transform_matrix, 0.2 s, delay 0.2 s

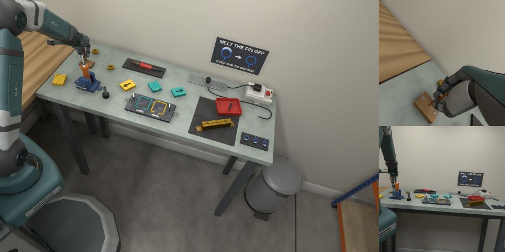R 580 340 56, 7 4 -100, 85 52 8, 0, tips 16 39 123, 24 55 125, 6 54 124. Base. Camera 23 -530 860, 55 27 -79, 59 -79 14
matrix: -0.524 0.849 0.066 0.580 0.852 0.522 0.043 0.340 0.002 0.079 -0.997 0.056; gripper: 0.000; thumb: 0.016 0.039 0.123; index: 0.024 0.055 0.125; middle: 0.006 0.054 0.124
base: 0.000 0.000 0.000

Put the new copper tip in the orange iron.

matrix: -0.517 0.854 0.066 0.565 0.856 0.515 0.042 0.320 0.001 0.078 -0.997 0.134; thumb: 0.016 0.045 0.121; index: 0.023 0.051 0.123; middle: 0.005 0.052 0.123
